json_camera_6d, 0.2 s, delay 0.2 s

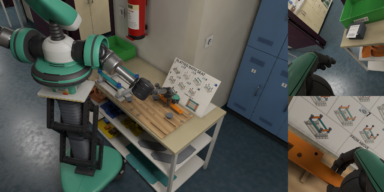R 199 58 1720, -6 73 68, 75 -42 51, 25, tips 15 27 124, 23 68 125, 7 68 125, -10 41 57, -22 41 51. L -767 -309 1719, -1 77 64, -17 63 -76, 96, tips 15 12 123, 21 -106 124, 4 -106 125, -13 -107 122, -28 -104 102. Base. Camera 1220, 2 -76 -65
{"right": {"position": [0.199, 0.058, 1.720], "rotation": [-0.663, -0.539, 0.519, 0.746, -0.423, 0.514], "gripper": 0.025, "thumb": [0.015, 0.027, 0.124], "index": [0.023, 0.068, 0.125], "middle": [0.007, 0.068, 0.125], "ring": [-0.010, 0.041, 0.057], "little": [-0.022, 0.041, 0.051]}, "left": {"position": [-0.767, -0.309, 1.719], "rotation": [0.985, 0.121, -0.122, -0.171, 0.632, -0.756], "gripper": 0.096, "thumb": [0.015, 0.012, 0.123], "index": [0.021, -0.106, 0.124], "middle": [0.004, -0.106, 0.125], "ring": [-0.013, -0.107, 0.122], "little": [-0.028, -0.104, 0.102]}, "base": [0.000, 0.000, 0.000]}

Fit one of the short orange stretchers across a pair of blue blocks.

{"right": {"position": [0.176, 0.014, 1.707], "rotation": [-0.718, -0.506, 0.478, 0.694, -0.459, 0.555], "gripper": 0.011, "thumb": [0.016, 0.039, 0.121], "index": [0.023, 0.063, 0.124], "middle": [0.006, 0.061, 0.122], "ring": [-0.010, 0.042, 0.056], "little": [-0.021, 0.041, 0.051]}, "left": {"position": [-0.768, -0.309, 1.719], "rotation": [0.985, 0.121, -0.122, -0.171, 0.632, -0.756], "gripper": 0.096, "thumb": [0.015, 0.012, 0.123], "index": [0.021, -0.106, 0.124], "middle": [0.004, -0.106, 0.125], "ring": [-0.013, -0.107, 0.122], "little": [-0.028, -0.104, 0.102]}, "base": [0.000, 0.000, 0.000]}
